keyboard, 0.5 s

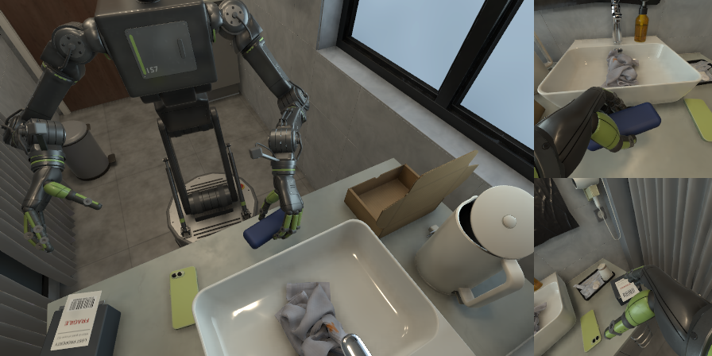R -429 514 304, 69 59 -43, -54 1 -84, 96, tips 15 -12 123, 21 106 124, 4 106 125, -13 107 122, -28 104 102. L -3 633 365, -45 83 -34, -61 -1 80, 50, tips 15 -12 124, 21 -77 125, 4 -77 125, -13 -78 122, -27 -78 109. Base. Camera 742, -1 77 64, 100 2 0

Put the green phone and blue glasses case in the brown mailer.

L> a28 r110 s22 k3 e7 j5 x15 ring 0 1 0
